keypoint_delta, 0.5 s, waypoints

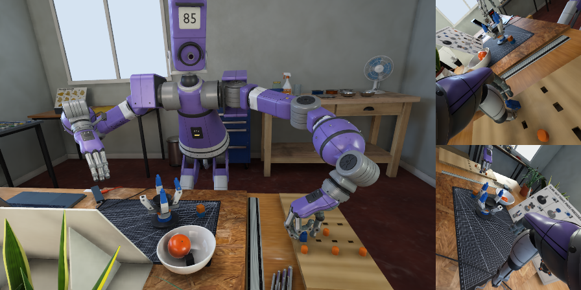R -408 308 711, -1 100 0, 63 1 -77, 96, tips 15 -12 123, 21 106 124, 4 106 125, -13 107 122. L 214 433 519, 1 100 -1, 100 -1 -8, 29, tips 15 -25 124, 24 -69 126, 6 -69 125, -10 -40 66. Base. Camera 479, -1 32 95, 100 4 0

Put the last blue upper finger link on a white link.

R500500500t500500500i500500500m500500500r500500500 L500500500481500502519500499t500491500i500513500m500510500r500499499
